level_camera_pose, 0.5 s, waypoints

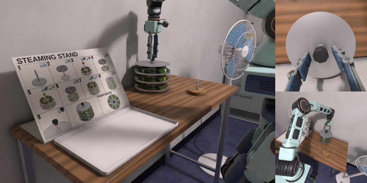R 86 174 1206, 0 100 0, -49 0 -87, 56. Base. Camera 379, 0 31 95, 100 -1 0
R521544551500600500451500413056 B500500500

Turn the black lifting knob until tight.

R523526550500600500451500413056
